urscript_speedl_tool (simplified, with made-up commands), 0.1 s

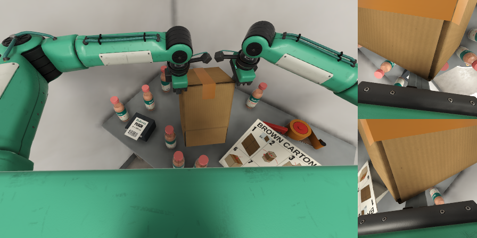R 215 456 425, -2 99 12, -11 -13 99, 0. L -1 454 396, 0 99 12, 10 12 -99, 0. Base. Head -1 59. Camera 783, 0 86 51, 100 0 0

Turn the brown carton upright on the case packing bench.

right: speedl(in_tool([0.007, 0.071, 0.005, 0.61, -0.05, -0.13]), a=5)
right: rq_move(255)
left: speedl(in_tool([-0.004, -0.050, 0.002, -0.50, -0.01, -0.12]), a=5)
left: rq_move(255)
set_base([0.000, 0.000, 0.00])
set_head([0.00, 0.00])
